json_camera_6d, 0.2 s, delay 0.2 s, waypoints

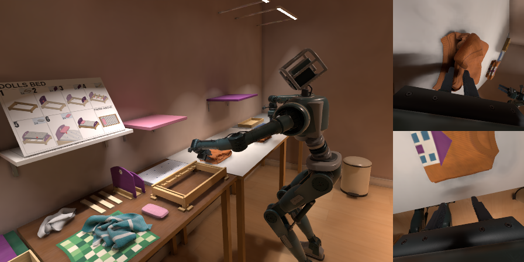R 630 -53 1793, 7 97 23, 61 -23 76, 60. L 90 175 1495, 44 43 79, 33 -90 30, 22. Base. Camera 1362, -7 -97 -25
{"right": {"position": [0.630, -0.053, 1.793], "rotation": [-0.791, -0.087, 0.606, 0.608, -0.228, 0.761], "gripper": 0.060}, "left": {"position": [0.090, 0.175, 1.495], "rotation": [-0.836, -0.125, 0.534, 0.327, -0.896, 0.301], "gripper": 0.022}, "base": [0.000, 0.000, 0.000]}

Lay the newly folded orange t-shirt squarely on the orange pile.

{"right": {"position": [0.630, -0.054, 1.793], "rotation": [-0.791, -0.087, 0.606, 0.608, -0.228, 0.761], "gripper": 0.060}, "left": {"position": [0.079, 0.165, 1.477], "rotation": [-0.836, -0.125, 0.534, 0.327, -0.896, 0.301], "gripper": 0.030}, "base": [0.000, 0.000, 0.000]}
